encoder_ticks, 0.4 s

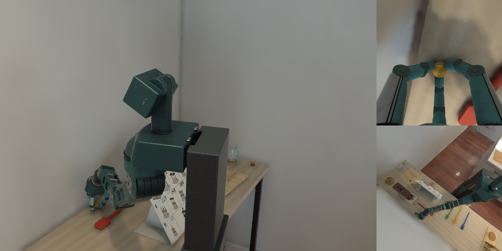R joints 53 47 45 22 -47 145, 493 -490 18, 11 -14 -98, -88 45 -16, 21, tips 0 -18 152, 16 9 152, -17 10 152. Torso joints 572. Base. Camera -299 1115 1094, 20 -91 -35, -97 -23 3
2646,2583,2562,2301,1513,3695,21,0,-18,152,16,9,152,-17,10,152,572,0,0,2048

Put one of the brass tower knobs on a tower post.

2640,2558,2672,2276,1438,3733,6,0,-7,148,2,1,145,-3,2,146,572,0,0,2048
